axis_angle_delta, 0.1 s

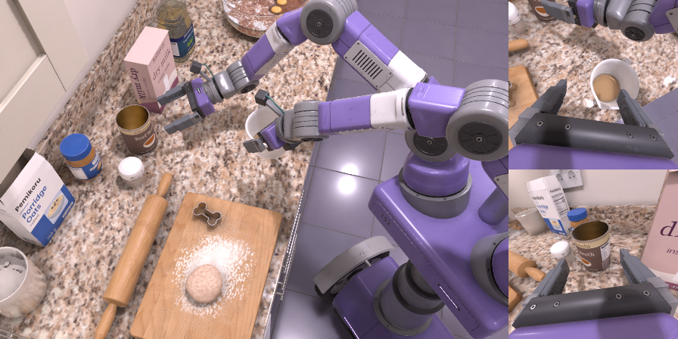R 482 -632 94, 93 -19 -31, -20 -98 0, 94. L 310 -411 144, 10 -61 -79, -97 -22 4, 93. Camera 638 152 967, -26 -49 -83, -87 48 -1

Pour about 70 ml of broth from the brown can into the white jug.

right position: -1.2 0.2 0.8; rotation: 0.20 -0.21 0.96 0.2
left position: -0.1 0.7 1.3; rotation: 0.90 0.42 0.10 0.2; gripper: 9.3
